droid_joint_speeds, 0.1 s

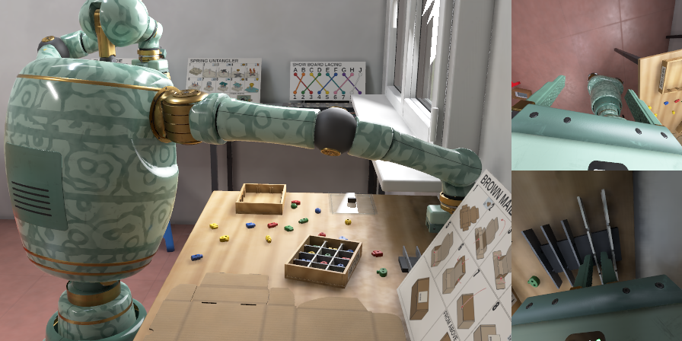R joints 108 82 -129 44 -88 81 -92, 345 -753 25, -1 0 -100, 43 -90 0, 16. L joints 125 46 -93 103 153 -124 102, 487 219 283, 0 0 -100, 0 -100 0, 110. Torso joints 241. Base. Camera -831 -987 574, 81 51 -29, 53 -85 -1

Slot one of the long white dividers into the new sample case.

[0.04, 0.03, 0.00, 0.05, -0.05, 0.01, 0.03, 0.85, 0.00, 0.00, 0.00, 0.00, 0.00, 0.00, 0.00, 0.00, 0.000, 0.000, 0.000, 0.00]
